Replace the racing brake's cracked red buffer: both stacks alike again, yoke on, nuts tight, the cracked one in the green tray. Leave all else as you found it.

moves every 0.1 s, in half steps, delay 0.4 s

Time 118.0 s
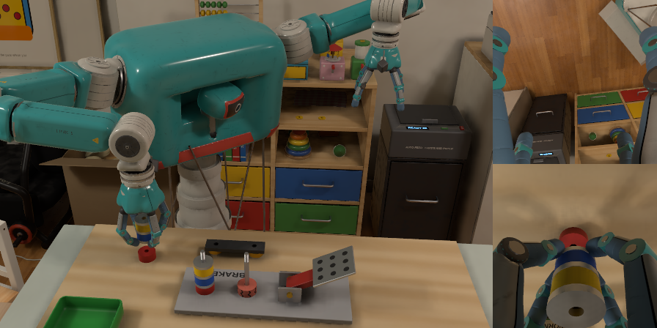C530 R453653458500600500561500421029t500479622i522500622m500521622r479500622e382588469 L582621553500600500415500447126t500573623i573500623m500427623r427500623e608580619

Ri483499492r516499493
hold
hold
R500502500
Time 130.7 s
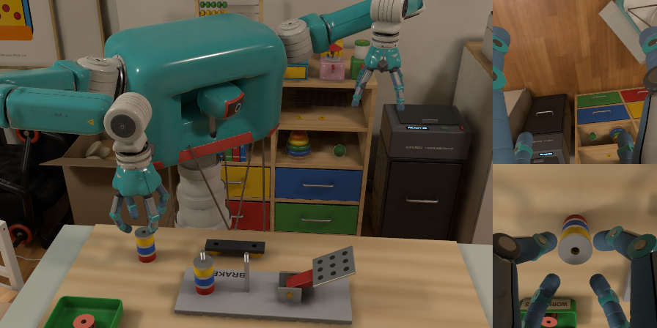C530 R453642458500600500562500422045t500471623i530500623m500529623r471500623e381585470 L582621553500600500415500447126t500573623i573500623m500427623r427500623e608580619

R499554502
R499552502
R500540500
R500526500t500503500i497500500m500497500r503500500
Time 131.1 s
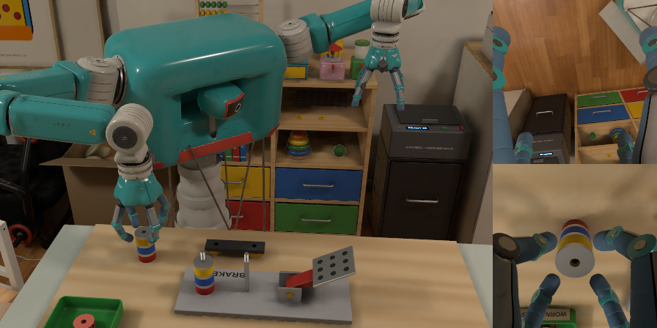C530 R453649458500600500562500422045t500471623i530500623m500529623r471500623e381587469 L582621553500600500415500447126t500573623i573500623m500427623r427500623e608580619

R499512502t500511500i489500500m500489500r511500500
R499504502
Rt500502499i497500499m500497499r504500499
Rt500506497i491500496m500490496r509500496
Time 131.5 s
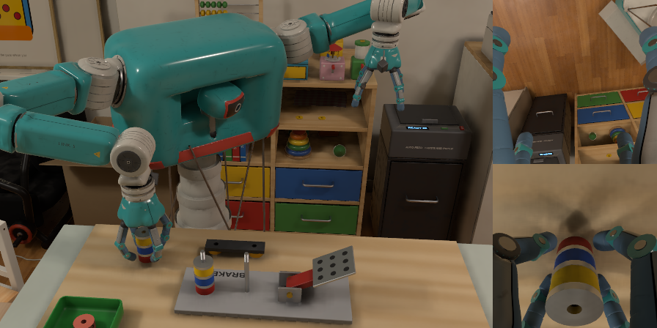C530 R453659458500600500562500422045t500471623i530500623m500529623r471500623e382591468 L582621553500600500415500447126t500573623i573500623m500427623r427500623e608580619

Rt500512494i482500491m500482491r518500491
Rt500515493i478500489m500478489r521500489
hold
Rm500480490
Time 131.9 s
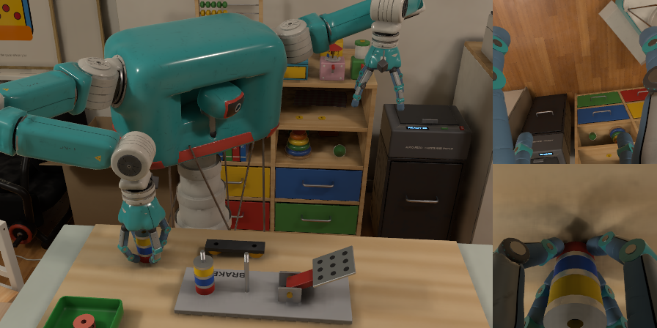C530 R453661458500600500562500422032t500478623i523500623m500523623r478500623e382592468 L582621553500600500415500447126t500573623i573500623m500427623r427500623e608580619

Ri480500490
hold
R499490502
R500486500
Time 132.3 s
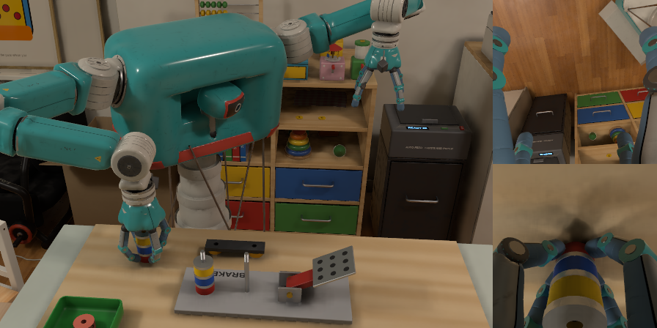C530 R453661458500600500562500422028t500479622i521500622m500521622r480500622e382592468 L582621553500600500415500447126t500573623i573500623m500427623r427500623e608580619

R500482500
R499482502
R499488502
hold
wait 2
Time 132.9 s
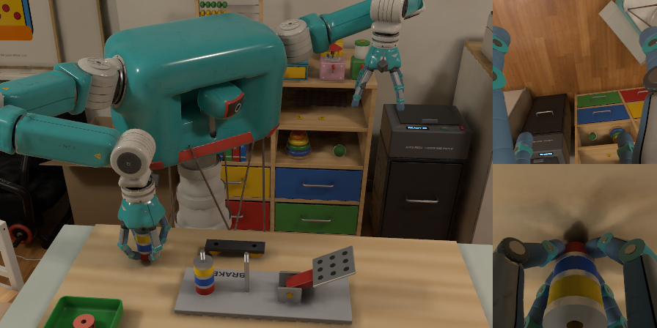C530 R453659458500600500562500422028t500479622i521500622m500521622r480500622e382592468 L582621553500600500415500447126t500573623i573500623m500427623r427500623e608580619

R499486502
R500472500
R505456499
R513444494
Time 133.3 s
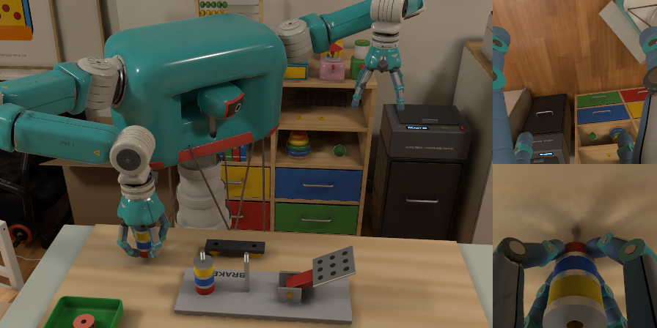C530 R453658458500600500562500422028t500479622i521500622m500521622r480500622e382591468 L582621553500600500415500447126t500573623i573500623m500427623r427500623e608580619

R527436486
R541434478e542478488
R555444470e557482483
R568456464e571490480
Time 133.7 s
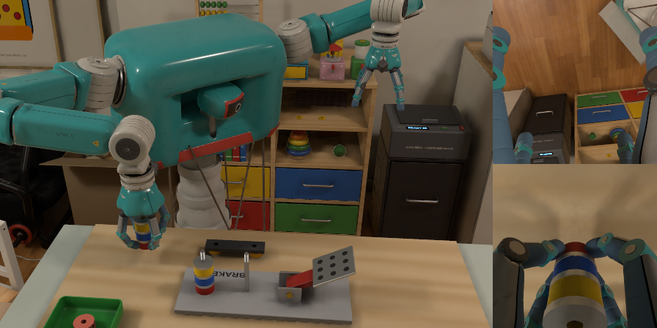C530 R454651457500600500562500422028t500479622i521500622m500521622r480500622e382589468 L582621553500600500415500447126t500573623i573500623m500427623r427500623e608580619

R572468462500502500500
R573474460
R576474459
R575474461
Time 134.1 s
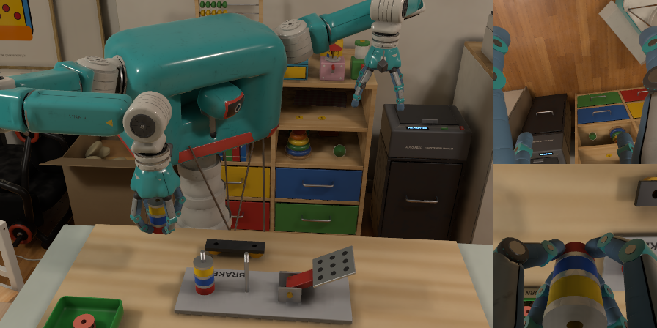C530 R464639451500600500563500422028t500479622i521500622m500521622r480500622e391585466 L582621553500600500415500447126t500573623i573500623m500427623r427500623e608580619

R575476461
R573478460i480499490r519499490
R567486463i480499490r519499490
R558494470i480499490r519499490
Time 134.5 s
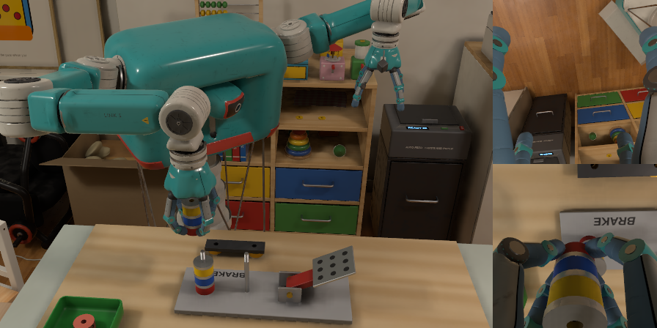C530 R481633442500600500562501421028t500479622i521500622m500521622r480500622e409585462 L582621553500600500415500447126t500573623i573500623m500427623r427500623e608580619

R541506478i480499490r519499490
R525518485i480499490r519499490
R511522493i480498490r519498490
R503520499i480498490r519498490
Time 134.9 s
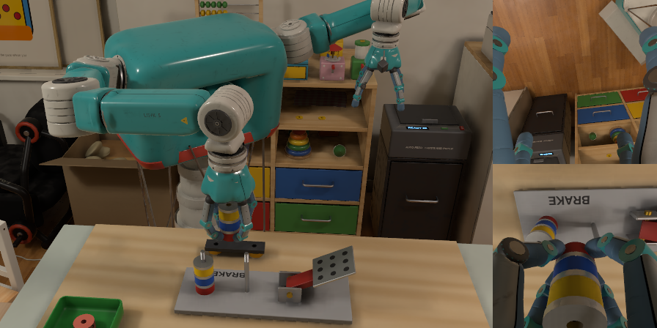C530 R497630433500600500562501421028t500479622i521500622m500521622r480500622e429585463 L582621553500600500415500447126t500573623i573500623m500427623r427500623e608580619

R499512502i480498490r519498490
Ri480498490r519498490
Ri480498490r519498490
Ri480498490r519498490
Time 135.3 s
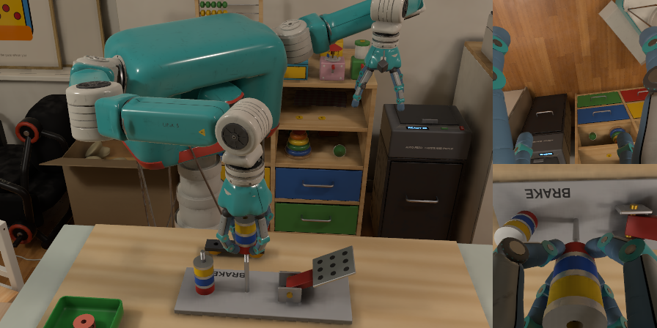C530 R502634430500600500562500421028t500479622i521500622m500521622r480500622e438588464 L582621553500600500415500447126t500573623i573500623m500427623r427500623e608580619

Ri480498490r519498490e499494502
R501502503i480498490r519498490
R501510503i480498490r519498490
R499516502i480498490r519498490
R499516502i480498490r519498490
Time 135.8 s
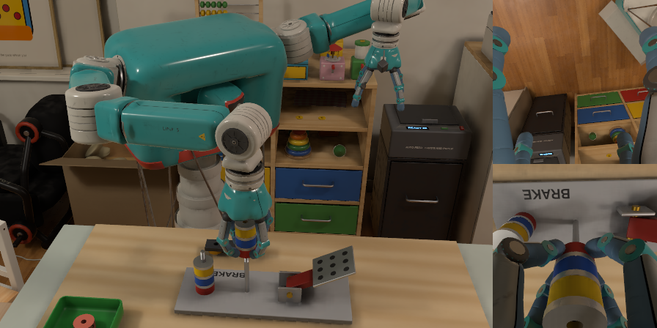C530 R502636430500600500562500421028t500479622i521500622m500521622r480500622e437589464 L582621553500600500415500447126t500573623i573500623m500427623r427500623e608580619

R499514502i480498490r519498490
R499514502i480498490r519498490
Ri480498490r519498490
R499500502i480498490r519498490
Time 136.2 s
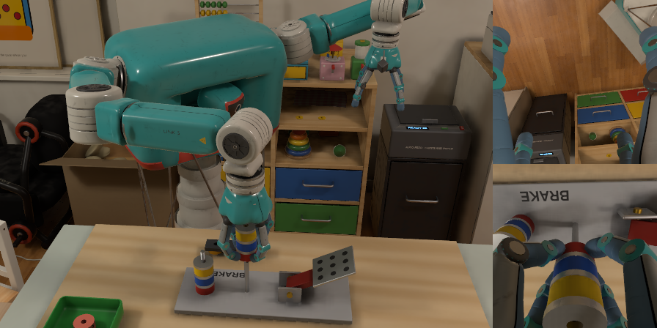C530 R502638431500600500562500421028t500479622i521500622m500521622r480500622e437590464 L582621553500600500415500447126t500573623i573500623m500427623r427500623e608580619

Ri480498490r519498490
Ri480498490r519498490
Ri480498490r519498490
R499502502i480498490r519498490
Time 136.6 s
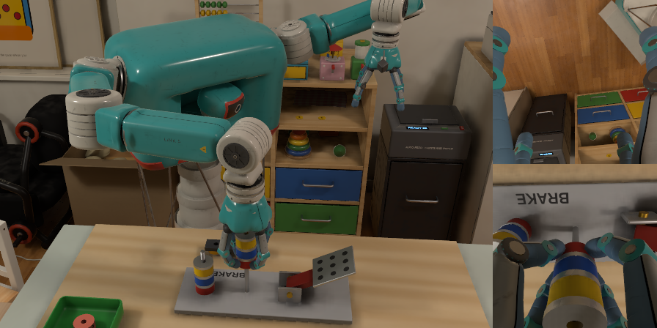C530 R502642431500600500562500421028t500479622i521500622m500521622r480500622e437591463 L582621553500600500415500447126t500573623i573500623m500427623r427500623e608580619

R499510502i480498490r519498490
R499516502i480498490r519498490
R499514502i480497490r519497490
R499506502i480497490r519497490
R499500502i480497490r519497490
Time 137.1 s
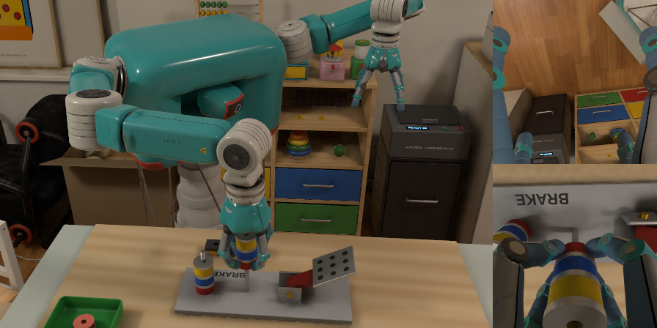C530 R502643431500600500562500421028t500479622i521500622m500521622r480500622e437592463 L582621553500600500415500447126t500573623i573500623m500427623r427500623e608580619

Ri480497490r519497490
Ri480497490r519497490
R499498502i480497490r519497490
R499506502i480497490r519497490
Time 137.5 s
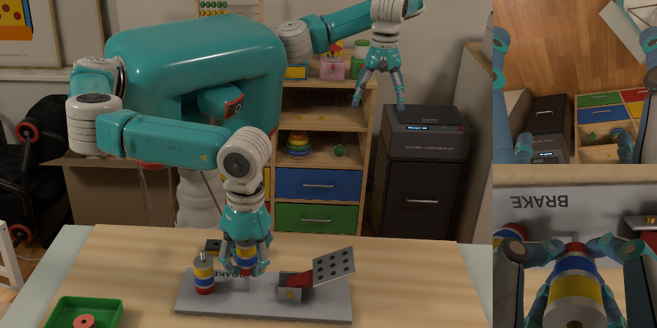C530 R502646431500600500562500421028t500479622i521500622m500521622r480500622e437593463 L582621553500600500415500447126t500573623i573500623m500427623r427500623e608580619

R499514502i480497490r519497490
R499520502i480497490r519497490
R499518502i480497490r519497490
R499510502i480497490r519497490
Ri480497490r519497490
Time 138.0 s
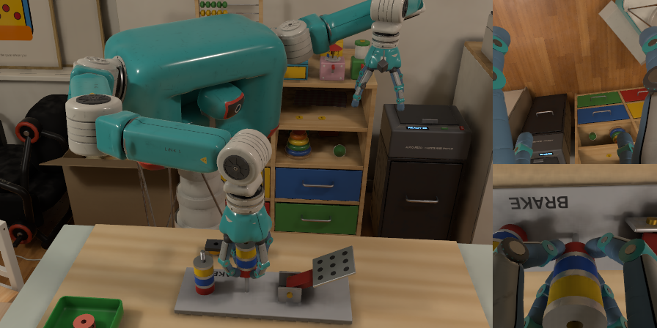C530 R502647431500600500562500421028t500479622i521500622m500521622r480500622e436594463 L582621553500600500415500447126t500573623i573500623m500427623r427500623e608580619

Ri480497490r519497490
Ri480497490r519497490
R499498502i480497490r519497490
R499508502i480497490r519497490
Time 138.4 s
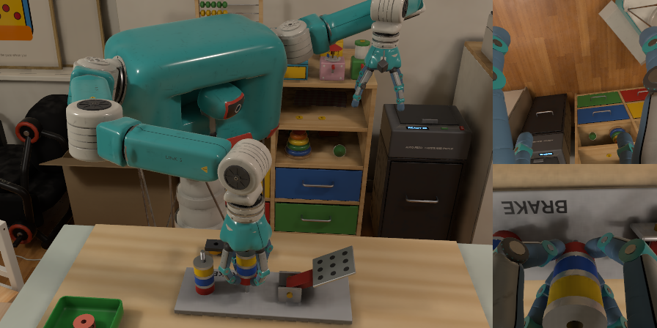C530 R502651431500600500562500421028t500479622i521500622m500521622r480500622e436596462 L582621553500600500415500447126t500573623i573500623m500427623r427500623e608580619

R500520500i480497490r519497490
R500526500i480497490r519497490
R497524501i480497490r519497490e500506500
R499514502i480497490r519497490
Ri480496490r519496490
Ri480496490r519496490
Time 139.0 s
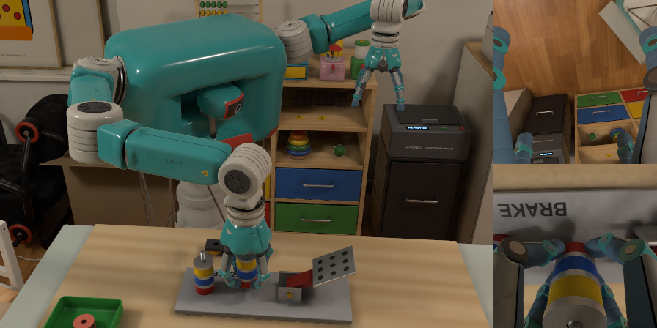C530 R502654431500600500562500421028t500479622i521500622m500521622r480500622e436598462 L582621553500600500415500447126t500573623i573500623m500427623r427500623e608580619

Ri480496490r519496490
Rt500514493i480496490r519496490
R499496502i480496490r519496490
R499500502t500511495i485498493m500485493r515498493
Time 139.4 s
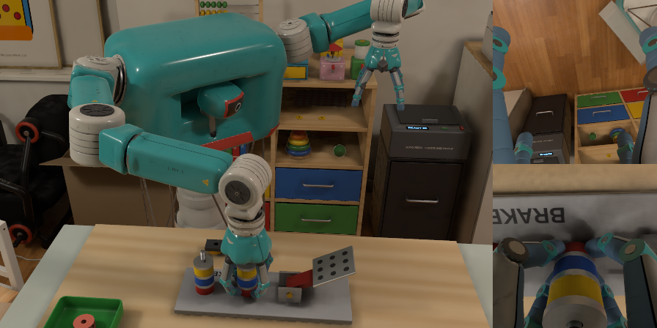C530 R502658431500600500562500421028t500479622i521500622m500521622r480500622e437599462 L582621553500600500415500447126t500573623i573500623m500427623r427500623e608579619

Rt500504499i495499498m500495498r505499498
Rt500499500i501500500m500501500r499500500
Rt500498500i502500500m500502500r498500500
Rt500497500i503500500m500503500r497500500
Rt500496500i504500500m500503500r496500500
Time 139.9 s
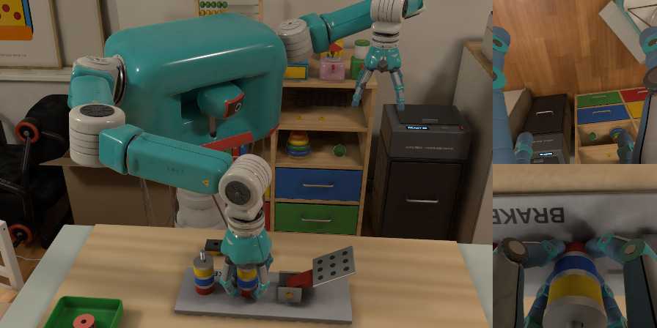C530 R502658431500600500562500421028t500479622i521500622m500521622r480500622e437599462 L582621553500600500415500447126t500573623i573500623m500427623r427500623e608580619

Rt500495500i505500500m500505500r494500500
Rt500496501i504500501m500505501r495500501
Rt500497501i503500501r496500501
hold
R499496502t500499500
R499488502i501500500m500501500
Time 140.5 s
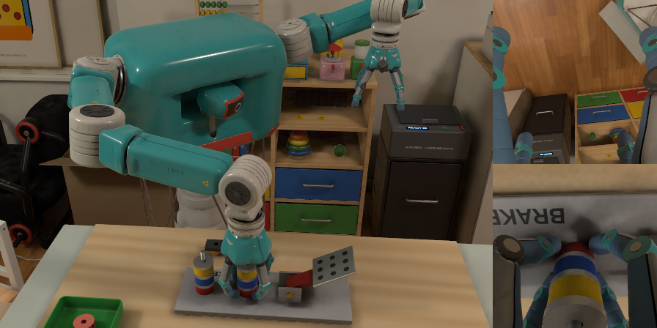C530 R502658431500600500562500421038t500474622i526500622m500525622r474500622e437599462 L582621553500600500415500447126t500573623i573500623m500427623r427500623e608580619

R497478501
R497468501
R499460502
R500456500500498500500
R500456500500494500500t500496500i504500500m500504500r496500500
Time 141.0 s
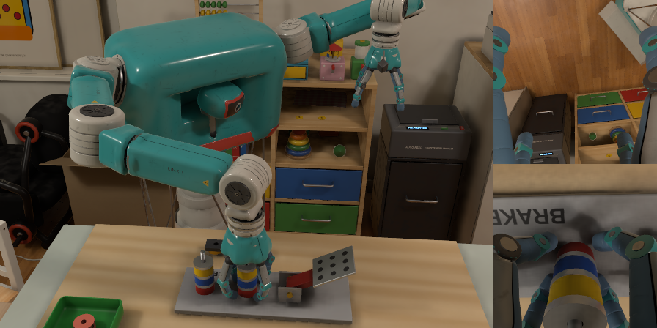C530 R502657431500600500562500421045t500471623i529500623m500529623r471500623e437599462 L582621553500600500415500447126t500573623i573500623m500427623r427500623e608580619

R499456502500482500500t500495500i505500500m500505500r494500500
R499456502500470500500r495500500
R499454502500464500500
R499456502500462500500t500499500
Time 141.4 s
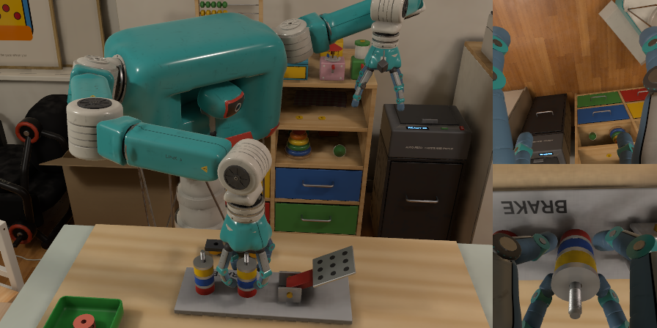C530 R502650431500600500562500422045t500471623i530500623m500529623r471500623e437595463 L582621553500600500415500447126t500573623i573500623m500427623r427500623e608580619

R499456506500462500500
R497458512500462500500
R495464527500464500500
R491472541500464500500e473480498
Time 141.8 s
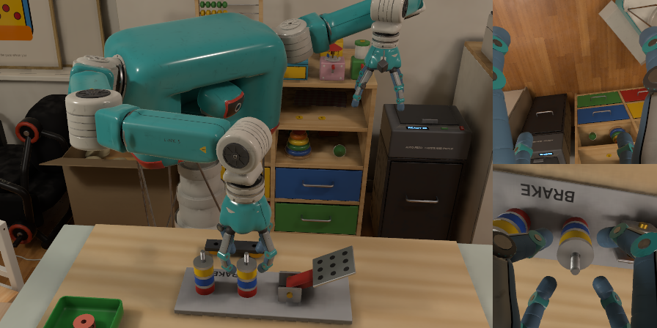C530 R502641431500600500577500436055t500466623i534500623m500534623r466500623e437591463 L582621553500600500415500447126t500573623i573500623m500427623r427500623e608580619

R487480556500464500500
R487488564500464500500
R485496568500462500500
R486504566502462501500
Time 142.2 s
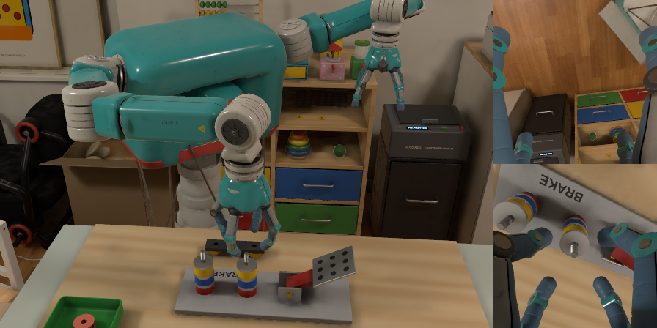C530 R502632434500600500592500460055t500466623i534500623m500534623r465500623e436587464 L582621553500600500415500447126t500573623i573500623m500427623r427500623e608580619

R487516560502464501500
R490530552500464500500
R492544540501462498500
R494552529502462501500e491522495
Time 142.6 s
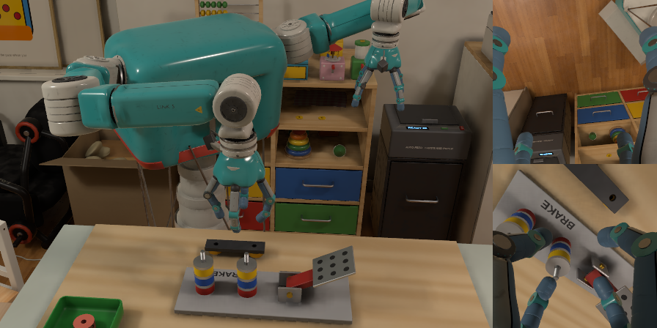C530 R499630447500600499599500488055t500466623i534500623m500534623r465500623e428585463 L582621553500600500415500447126t500573623i573500623m500427623r427500623e608580619

R496552519500464500500
R499548509500464500500
R498542503500464500500
R499532502500464500500
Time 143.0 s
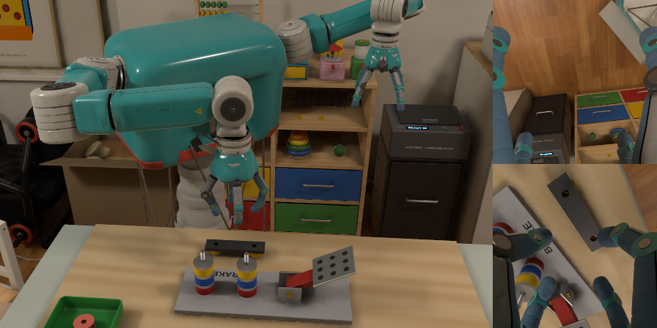C530 R497637458500600500599500517055t500466623i534500623m500534623r465500623e424588461 L582621553500600500415500447126t500573623i573500623m500427623r427500623e608580619

R499526502500462500500
R500518500500464500500
R499510502500480500500
R499500502500494500500
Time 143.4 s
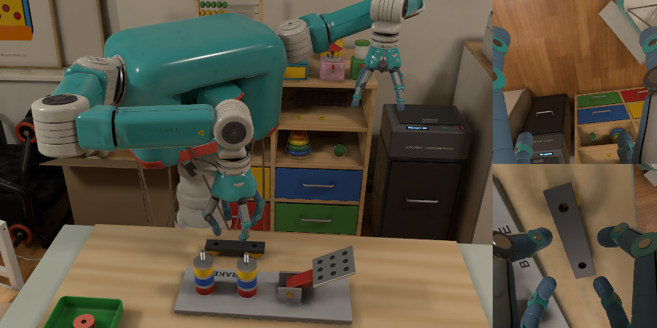C530 R496648460500600500590500543055t500466623i534500623m500534623r465500623e423594460 L582621553500600500415500447126t500573623i573500623m500427623r427500623e608580619

hold
hold
R498508499t500501500i499500500m500499500r501500500
R498518499t500505499i493500499m500493499r507500499
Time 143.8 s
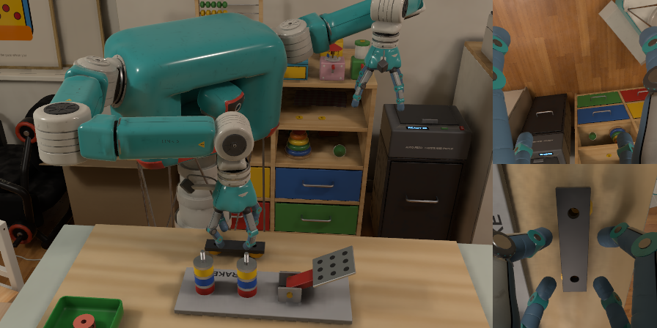C530 R496653460500600500577500563055t500466623i534500623m500534623r465500623e424597460 L582621553500600500415500447126t500573623i573500623m500427623r427500623e608580619

R497522501t500501500i499500500m500499500r501500500
R499520502t500505499i494500499m500494499r507500499
R499512502t500502500i498500500m500498500r503500500
Rt500504500i496500500m500496500r504500500
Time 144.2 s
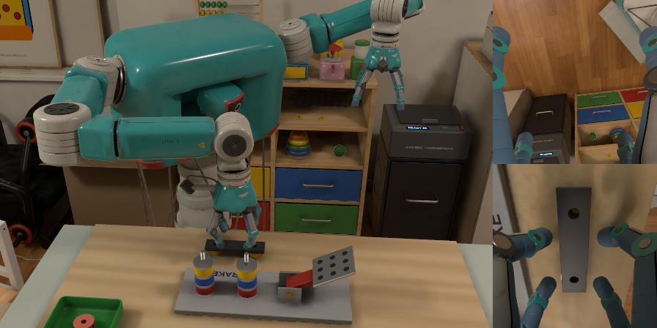C530 R496654460500600500577500564055t500466623i534500623m500534623r465500623e424597460 L582621553500600500415500447126t500573623i573500623m500427623r427500623e608580619

R499498502t500503501i496500501m500496501r504500501
R499498502t500504500r504500500
Rt500500501i499500500m500499500r501500500
Rt500504498i494500497m500493497r507500497
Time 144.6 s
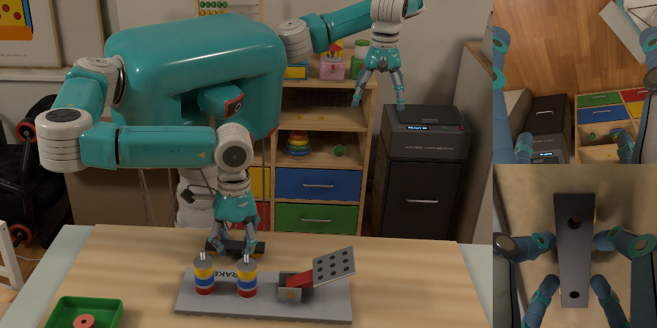C530 R496658460500600500577500564046t500470622i529500623m500529623r471500623e424600460 L582621553500600500415500447126t500573623i573500623m500427623r427500623e608580619

Rt500509497i487500495m500487495r513500495
Rt500512495i484500493m500484493r517500493
hold
Rt500510496m500485494
R499494502
R500482500i486500495
R500466500
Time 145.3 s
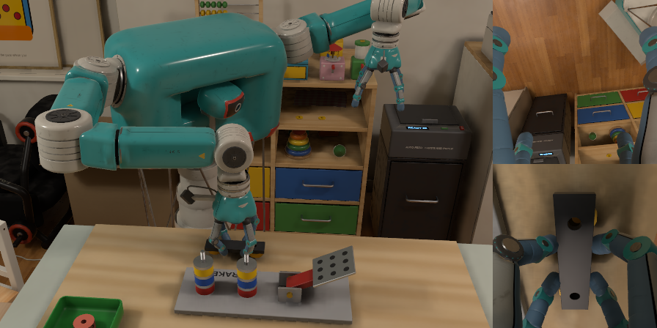C530 R496659460500600500577500564038t500474622i526500622m500526622r474500622e424600460 L582621553500600500415500447126t500573623i573500623m500427623r427500623e608580619

R498446496e496466502
R496428491
R494418480
R489416468
R485424451500502500500
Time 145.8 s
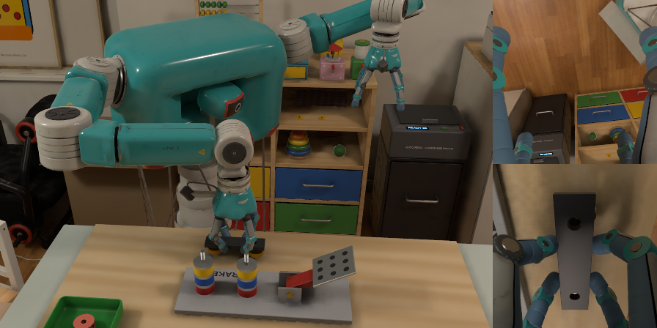C530 R496655460500600500577500564038t500474622i525500622m500526622r474500622e423598460 L582621553500600500415500447126t500573623i573500623m500427623r427500623e608580619

R484434441
R482450440
R484466446
R488486462
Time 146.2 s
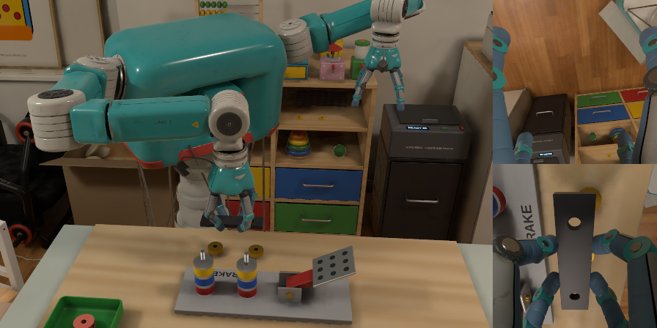C530 R495639455500600500577500564038t500474622i525500622m500526622r474500622e422590461 L582621553500600500415500447126t500573623i573500623m500427623r427500623e608580619

R494504480
R496506491
hold
hold
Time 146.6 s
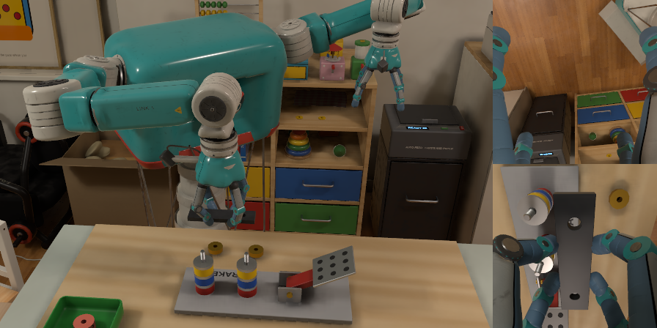C530 R491628442500600500578500563038t500474622i525500622m500526622r474500622e422586462 L582621553500600500415500447126t500573623i573500623m500427623r427500623e608580619

hold
R503502488
R508510475
R510520468
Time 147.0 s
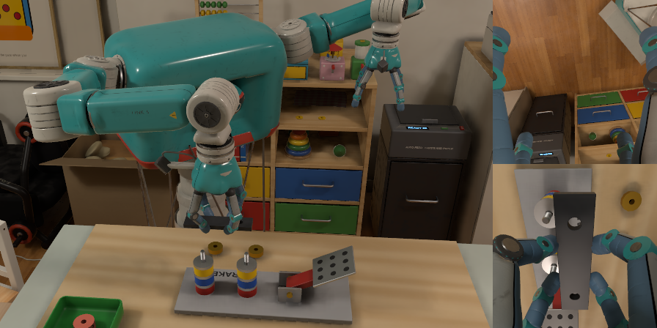C530 R490629439500600500578500563038t500474622i525500622m500526622r474500622e422587461 L582621553500600500415500447126t500573623i573500623m500427623r427500623e608580619

R510526468
R505530480
R501528494
R500522500
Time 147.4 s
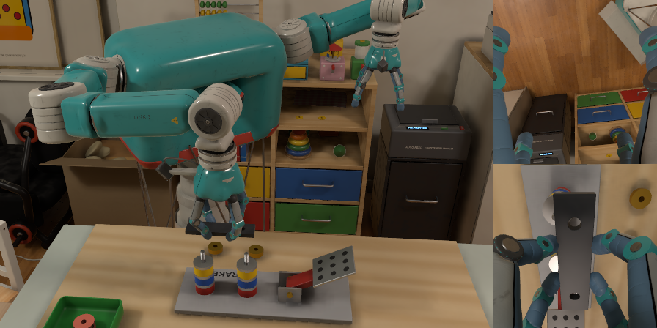C530 R492631435500600500578500563038t500474622i525500622m500526622r474500622e424587461 L582621553500600500415500447126t500573623i573500623m500427623r427500623e608580619

R499518502
hold
R499500502
hold
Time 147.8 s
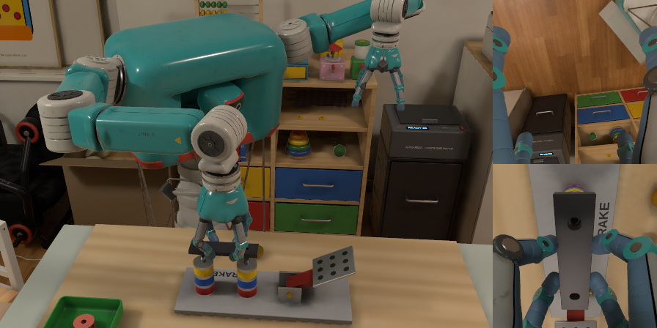C530 R493638432500600500578500563038t500474622i525500622m500526622r474500622e427591461 L582621553500600500415500447126t500573623i573500623m500427623r427500623e608580619

hold
R499502502500498500500e500496500
R499510502
R501510503
R499510502
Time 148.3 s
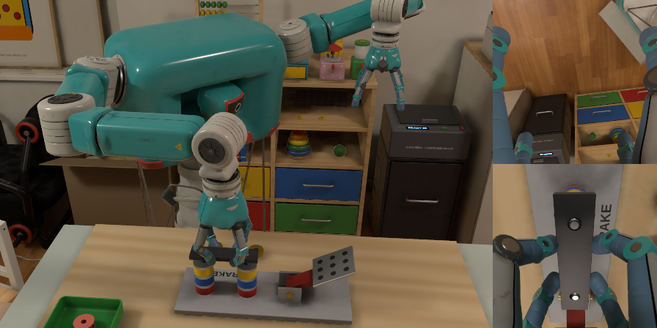C530 R493640432500600500578500563038t500474622i525500622m500526622r474500622e426593461 L582621553500600500415500447126t500573623i573500623m500427623r427500623e608580619

R499506502
hold
hold
hold
